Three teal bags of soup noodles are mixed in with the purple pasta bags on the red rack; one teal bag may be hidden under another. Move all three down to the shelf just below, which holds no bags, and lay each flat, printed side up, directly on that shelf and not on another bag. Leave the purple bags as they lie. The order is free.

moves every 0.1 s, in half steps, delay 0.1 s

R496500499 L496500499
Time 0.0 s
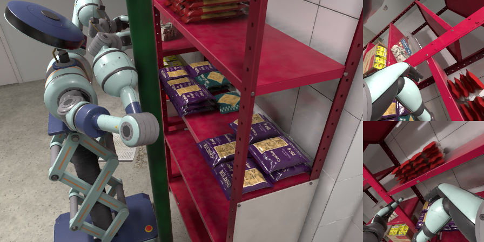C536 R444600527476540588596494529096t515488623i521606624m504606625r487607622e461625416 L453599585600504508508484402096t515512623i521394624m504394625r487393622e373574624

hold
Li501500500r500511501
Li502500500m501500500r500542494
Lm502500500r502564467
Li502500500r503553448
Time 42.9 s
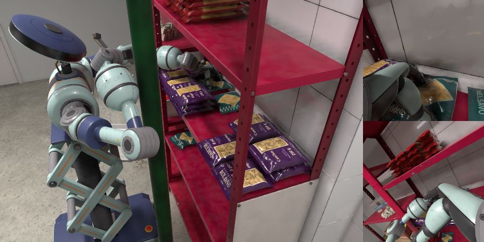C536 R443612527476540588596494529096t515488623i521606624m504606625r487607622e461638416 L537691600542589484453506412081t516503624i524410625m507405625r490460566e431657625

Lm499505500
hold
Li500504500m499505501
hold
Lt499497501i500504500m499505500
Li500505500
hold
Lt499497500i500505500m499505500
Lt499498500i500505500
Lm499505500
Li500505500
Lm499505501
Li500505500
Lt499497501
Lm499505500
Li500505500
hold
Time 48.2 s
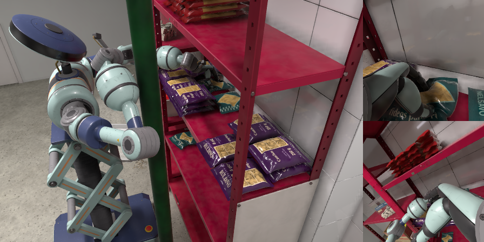C536 R443612527476540588596494529096t515488623i521606624m504606625r487607622e461638416 L537691600542589484453507412037t517486624i523439624m507428624r490458556e431657625

Lt499486498i500508498m499511498
Lt499486498i499509498m499512498
Lt499486498
Lt499486498i499508498m500511498
Lt499486498i499508498m499511498
Lt499486497i499508498m499511498
Lt499486497i499508498m499511498
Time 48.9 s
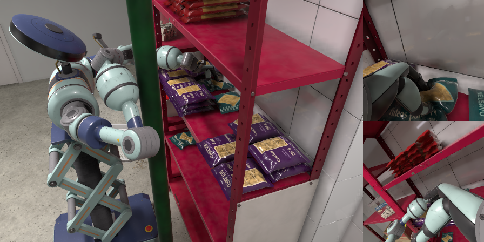C536 R443612527476540588596494529096t515488623i521606624m504606625r487607622e461638416 L537691600542589485453507412027t517480624i523445625m507433625r490457556e431657625

Lt499485497i499508497m499511497
Li499508497m499511497
Lm499511497
Lt500487497i498508498
Lt500486497m499511497
hold
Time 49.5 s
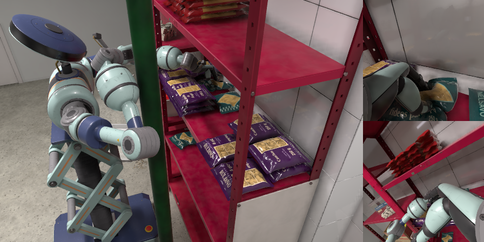C536 R443612527476540588596494529096t515488623i521606624m504606625r487607622e461638416 L537690600542589485453507412019t516477624i524449625m507437625r490457556e431657625

Lt500486497i498508497
Lt500486497m499511497
Lt500486497
hold
L495512495t500486497i499508498
L495504495m498511497
L497496495t500485497
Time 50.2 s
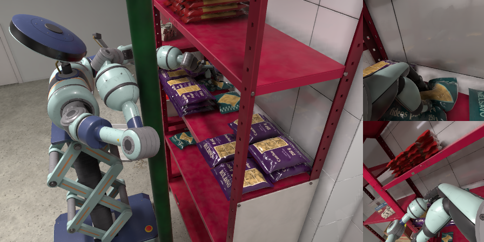C536 R443612527476540588596494529096t515488623i521606624m504606625r487607622e461638416 L537690600542589485453507412016t517475624i523450625m508439625r490457556e431657625

L497486495i497508497m498512497
L495468495t500483496i497508497m499510497
L495450495t501482496
L493426497500500498500m500508497e512466479
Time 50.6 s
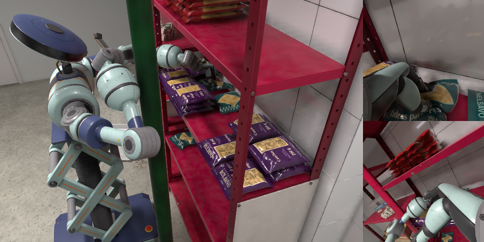C536 R444612528476540588596494529096t515488623i521606624m504606625r487607622e461638416 L537688600541590484453506412012t515476625i523453625m506445625r490457556e431656625

L491406498t502481495e511456477
L489392498m500508497e512452473
L489396496e510456471
L491428498e508470474
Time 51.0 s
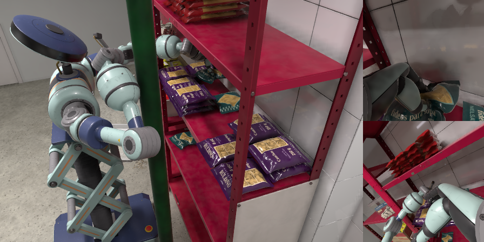C536 R444612527476540588596494529096t515488623i521606624m504606625r487607622e461638416 L537673600542589484453506412010t515475625i523453625m506447625r490457556e431647623

L493468497t501482495
hold
Lm499508496
hold
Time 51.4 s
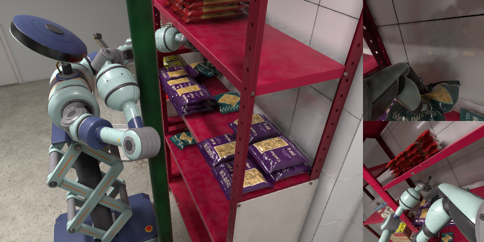C536 R444612527476540588596494529096t515488623i521606624m504606625r487607622e461638416 L536662599542589484453506412009t515474624i523453625m507448625r490457556e431642622

hold
hold
L463474498501506487500
L428454498503510475500
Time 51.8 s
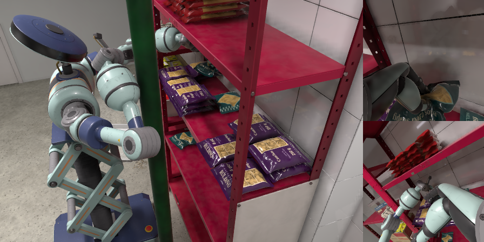C536 R444612527476540588596494529096t515488623i521606624m504606625r487607622e461638416 L536662599542589484453506412008t515474624i523453624m507448625r490457556e431642622

L402444491502514473500
L395450480501518477500e448506561
L396454466500524484500e448500552
L398462455500526490500e454502543
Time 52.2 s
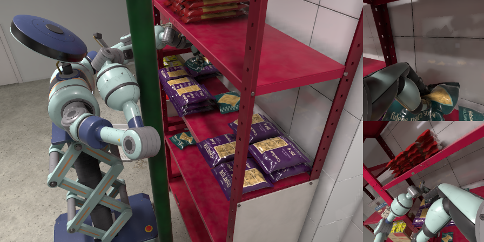C536 R444612528476540588595494529096t515488623i521606624m504606625r487607622e461638416 L520652598555581481447516417008t515473624i523453624m506448625r490457556e419643637

L400468448497528495500e462504533
L402472448494528499500t502482496e469504525
L404474443493530504500e474504520
L405478439493532508500e479500515
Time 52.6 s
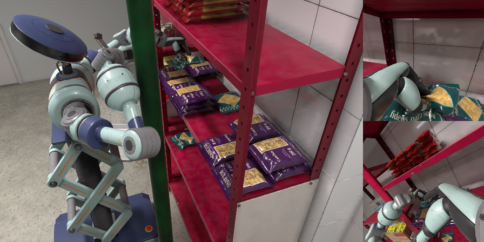C536 R444612527476540588596494529096t515488623i521606624m504606625r487607622e461638416 L500646587555578469433518428008t515473624i523453625m506448625r490457556e409642646

L408482434496532509500e487496507
L411484432496532511500t502482495m499508496e493494504
L413492429497532513500e500498500
L415498429497532515500e505498497
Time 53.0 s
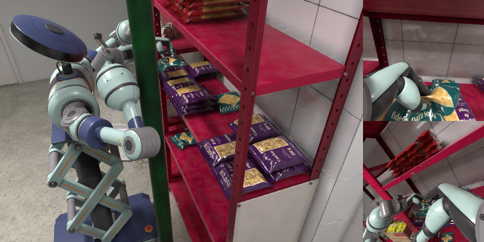C536 R444612527476540588596494529096t515488623i521606624m504606625r487607622e461638416 L481643574542579456418512444007t515472625i523453625m506448625r490457556e404639648

L418510426499532515500
L422520423499532515500
L430540423501530514500
L441556427503526512500
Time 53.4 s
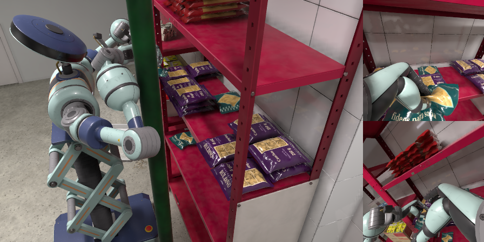C536 R444612527476540588596494529096t515488623i521606624m504606625r487607622e461638416 L464645559524582448407503463007t515472625i523453625m506448625r490457556e406638647

L459572433502520510500
L473586441502514510500
L489596449502510508500
L499598459499506504500e530566485
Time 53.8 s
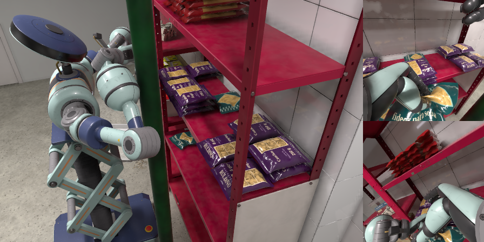C536 R444612527476540588596494529096t515488623i521606624m504606625r487607622e461638416 L455660545509584447403497477007t515472625i523453625m506448625r490457556e414642642

L509604467498502502500e522570489
L517604474500498502500
L524604478500496502500
L527600484500494500500
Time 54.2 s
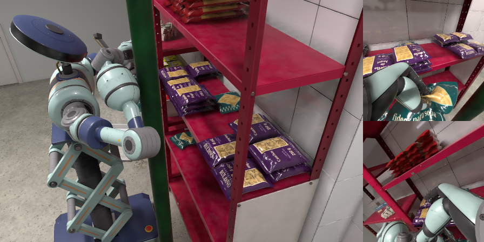C536 R444612527476540588596494529096t515488623i521606624m504606625r487607622e461638416 L456679538506584446402494480006t515472625i523453625m506448625r490457556e420655638

L530604487500492500500
L531602493500490500500e498574490
L534602499502488498500e494568491
L540600505502484498500e492564490
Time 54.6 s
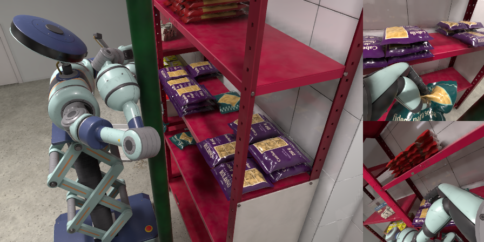C536 R444612527476540588596494529096t515488623i521606624m504606625r487607622e461638416 L463702535508584447403493476006t515472625i523453625m506448625r490457556e423671634

L544598513502482498500e488564490
L546594521503480497500e487558488
L547590528503476497500e489550488
L551584536503472497500e491546486
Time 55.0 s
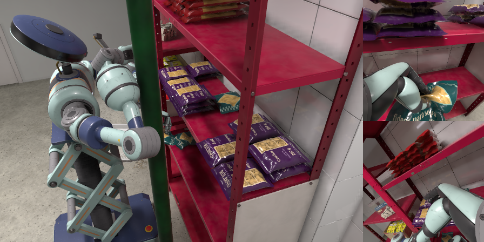C536 R444612527476540588596494529096t515488623i521606624m504606625r487607622e461638416 L473726538516585450407495463006t515471624i523453625m506448625r490457556e421684632

L555576545505468497500e493540485
L557570555508466498500e496534482
L558562561508464498500e500528482
L557558565508464498500e503526479
